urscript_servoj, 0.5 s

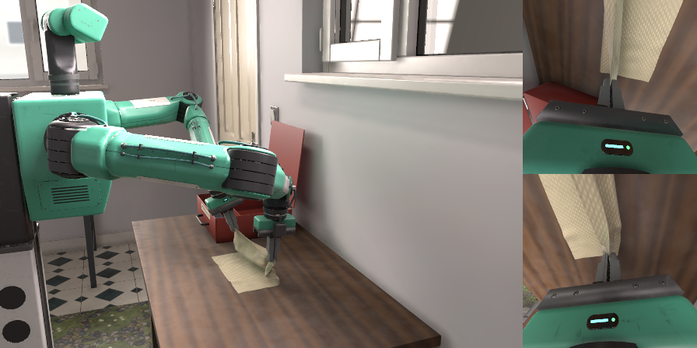R joints 85 37 -106 99 87 -72 -31, 563 -169 79, -7 2 -100, 100 5 -7, 3. L joints 94 25 -119 116 61 -65 11, 517 64 97, 31 -2 -95, -95 -1 -31, 2. Torso joints 686. Base. Camera 130 -1332 618, 32 92 -23, 94 -33 -2
servoj([1.4786, 0.6507, -1.8552, 1.7233, 1.5145, -1.2589, -0.5388]) # right
rq_move(249) # right
servoj([1.6442, 0.4292, -2.0781, 2.0189, 1.0599, -1.1284, 0.1969]) # left
rq_move(251) # left
set_torso([0.686])
set_base([0.000, 0.000, 0.0000])

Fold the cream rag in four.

servoj([1.4710, 0.5871, -1.8222, 1.5571, 1.5965, -1.2887, -0.6442]) # right
rq_move(255) # right
servoj([1.6713, 0.4441, -2.0362, 1.8579, 1.3410, -1.0730, -0.0831]) # left
rq_move(255) # left
set_torso([0.684])
set_base([0.000, 0.000, -0.0001])
